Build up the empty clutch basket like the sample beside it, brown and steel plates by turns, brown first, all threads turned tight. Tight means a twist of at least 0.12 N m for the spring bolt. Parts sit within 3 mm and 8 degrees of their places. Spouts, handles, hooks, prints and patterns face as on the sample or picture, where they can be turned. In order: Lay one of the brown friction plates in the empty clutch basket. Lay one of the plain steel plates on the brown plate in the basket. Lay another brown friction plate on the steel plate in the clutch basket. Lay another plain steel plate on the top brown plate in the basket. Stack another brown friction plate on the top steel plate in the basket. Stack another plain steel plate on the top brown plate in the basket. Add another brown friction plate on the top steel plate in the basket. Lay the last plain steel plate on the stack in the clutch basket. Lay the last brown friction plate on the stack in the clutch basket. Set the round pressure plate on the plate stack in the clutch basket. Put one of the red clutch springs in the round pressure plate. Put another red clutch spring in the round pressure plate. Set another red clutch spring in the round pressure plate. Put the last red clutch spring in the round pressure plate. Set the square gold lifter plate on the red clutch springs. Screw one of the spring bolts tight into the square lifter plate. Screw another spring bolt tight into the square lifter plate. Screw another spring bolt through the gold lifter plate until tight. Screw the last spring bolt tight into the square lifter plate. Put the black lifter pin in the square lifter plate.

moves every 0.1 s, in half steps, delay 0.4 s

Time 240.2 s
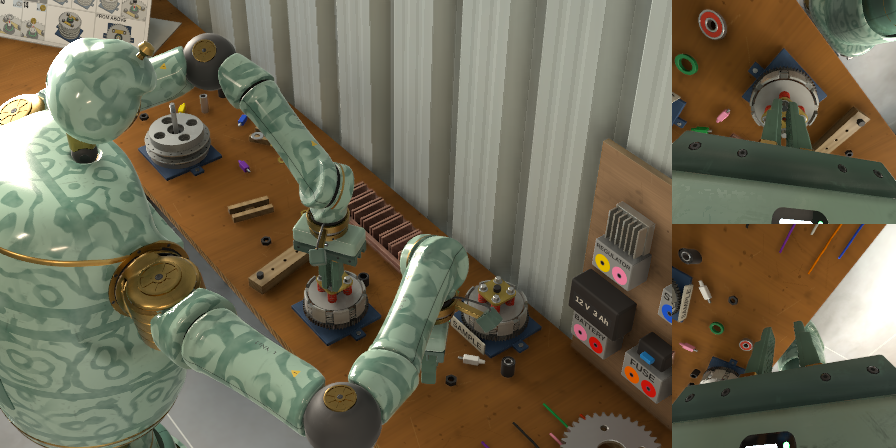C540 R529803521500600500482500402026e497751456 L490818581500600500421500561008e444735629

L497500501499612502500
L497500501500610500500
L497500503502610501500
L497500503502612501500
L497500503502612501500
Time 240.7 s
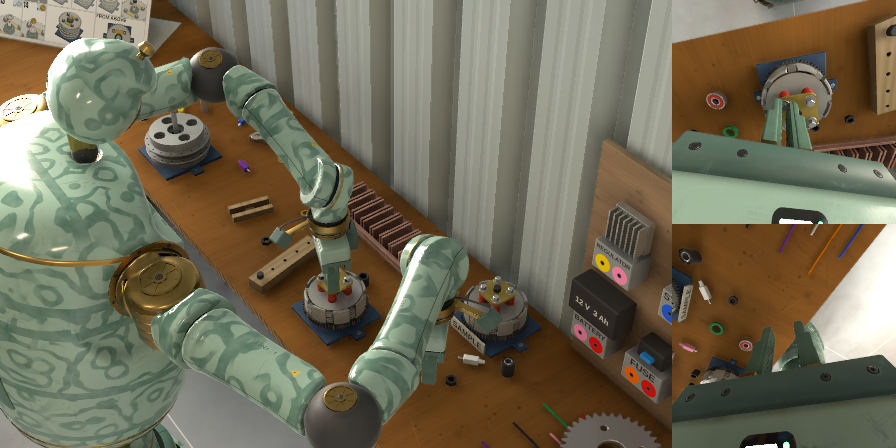C540 R529803521500600500482500402026e497751455 L490818580499600499511501599008e444746634

L497500503502610501500
L497500503500610500500
L498500504502610501500
L498500504502612501500
L498500504502612501500
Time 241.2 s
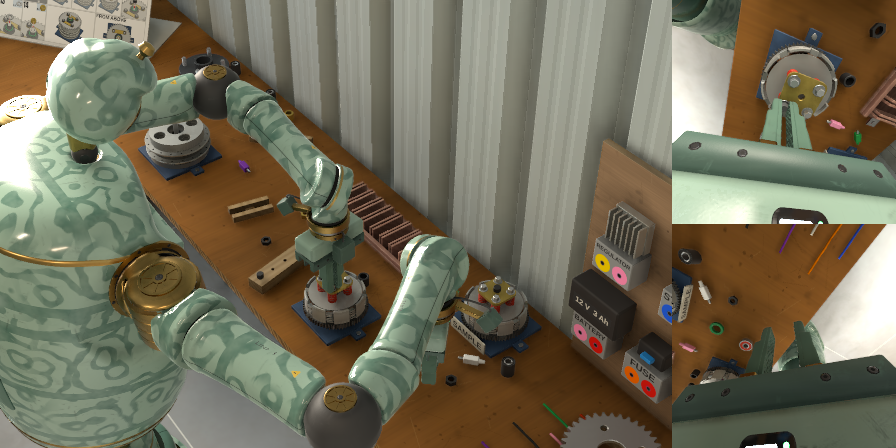C540 R529803521500600500482500402026e497751455 L490818580499600499587501550008e444755636

L498500504500610500500
L498500504500610500500
L498500504500610500500
L498500504500610500500
L500500504501610498500
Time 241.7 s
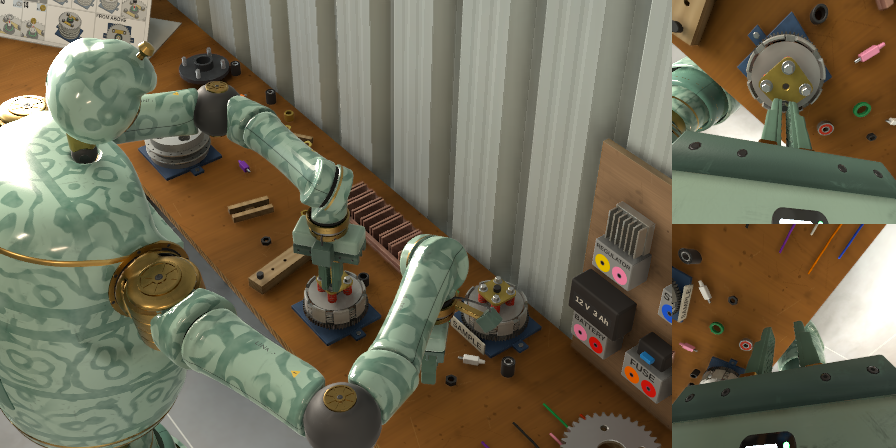C540 R529803521500600500482500402026e497751456 L490818580499600499581500442008e443764635

L500500504501610498500
L500500504500610500500
L500500504502608501500
L499500502503598499500
L499500502501582498500
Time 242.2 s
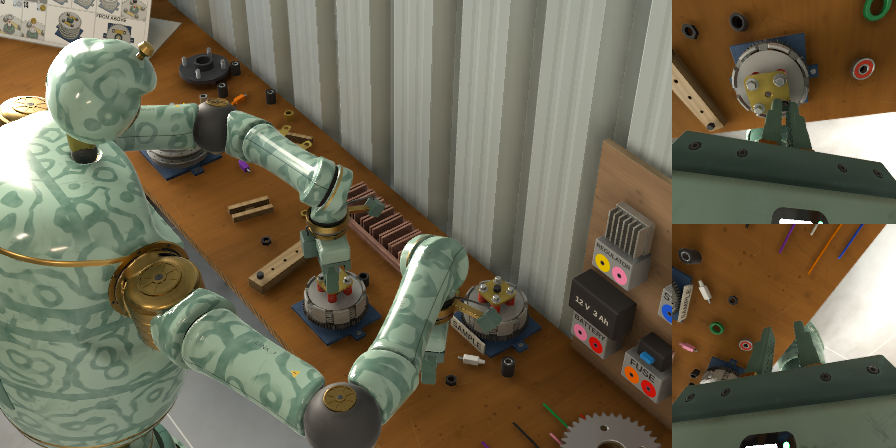C540 R529803521500600500482500402026e497751456 L490818580499600499502499400008e442771634

L499500502500556500500
L499500502500530500512
L499500502500512500500
L499500502500504500500
hold
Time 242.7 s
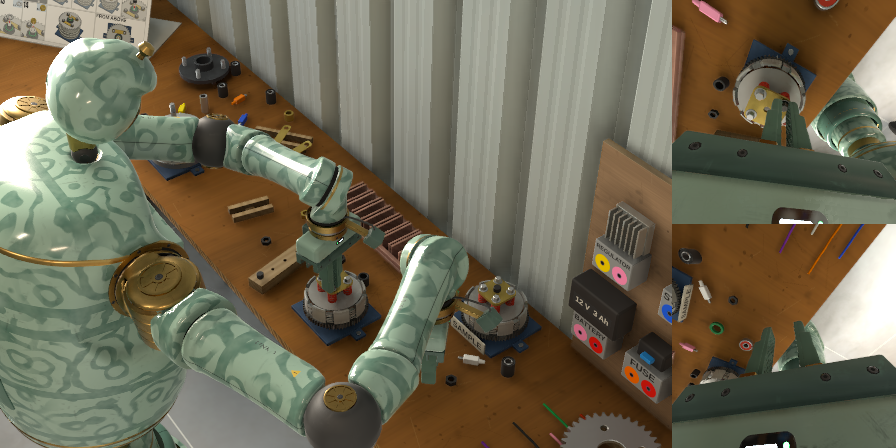C540 R529803521500600500482500402026e497751456 L490818581499600500428499430008e441777632

L498500499500492500500
L498500499500458500500e500494500
L500498500500422500500
L500498500500400500500
L498500499500392500500
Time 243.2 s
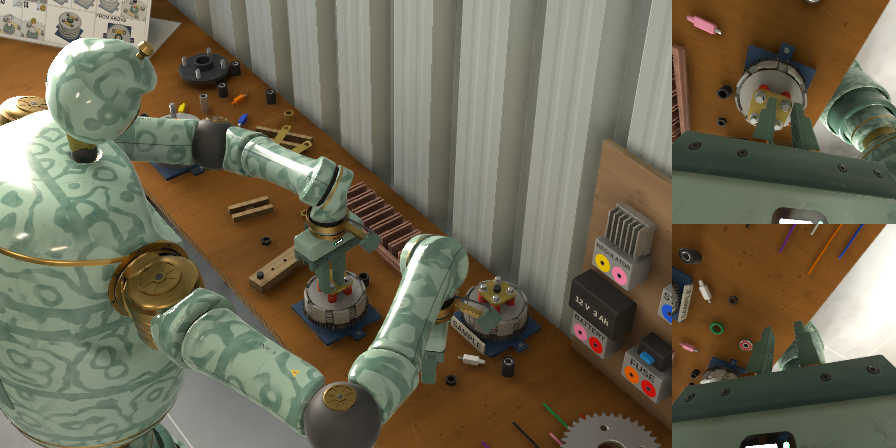C540 R529803521500600500482500402026e497751456 L490818581499600500429499430020e441777632

L500498500500390500500
L498498499500390500500e505474509
L498498499500390500500
L498498499500390500500
L500498500501390498500
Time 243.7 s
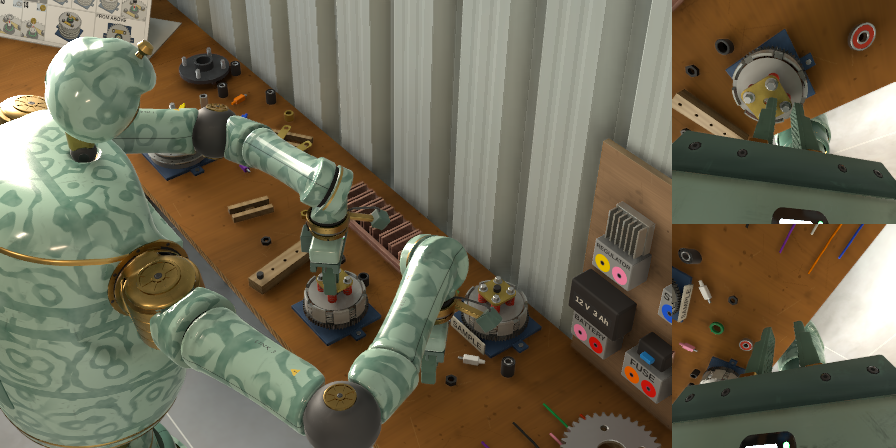C540 R529803521500600500482500402026e497750456 L490818581499600500506500400020e442770634

L500498500500390500500
L498498499498388499500
L498498499500388500500
L499498502500390500500
L500498500500390500500e500474500
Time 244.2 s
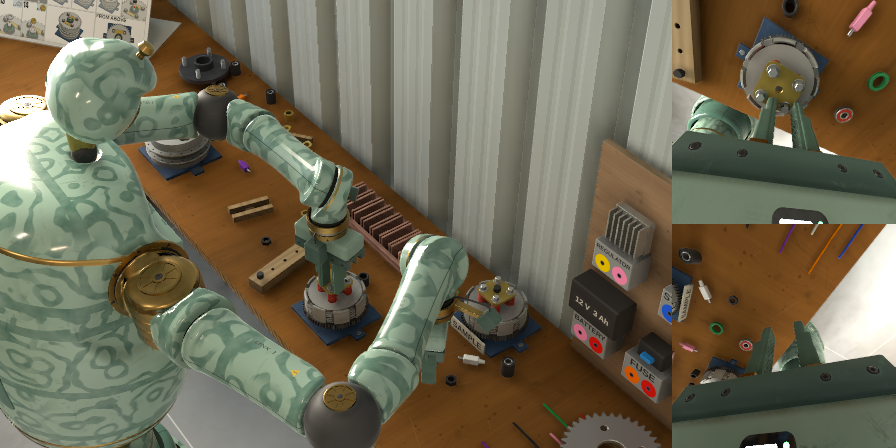C540 R529803521500600500482500402026e497750456 L490818581499600500589501454020e443762636

L498500499500390500500
L498500499500390500500
L498498499498390499500
L500498500498390499500
L498498499500390500500
